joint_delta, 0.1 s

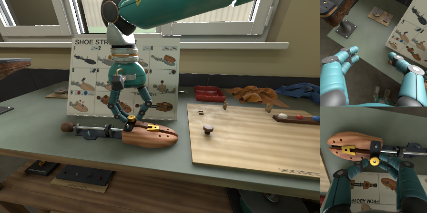R joints 99 23 -84 70 -89 78 162, 509 32 65, -2 0 -100, 9 100 0, 24, tips 0 -21 145, 12 20 147, -12 20 146. L joints 60 87 -31 126 -117 84 -21, 507 349 259, 60 16 -79, 26 -97 0, 69, tips 0 44 145, 12 -43 147, -12 -43 147. Torso joints 458. Base. Head -7 28. Camera 197 -11 252, 88 -11 -46, -12 -99 0

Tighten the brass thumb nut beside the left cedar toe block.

R502502501502501502501501t500500500i500501500m500500500 L500500500500500500500501i500500500m500500500 E500500
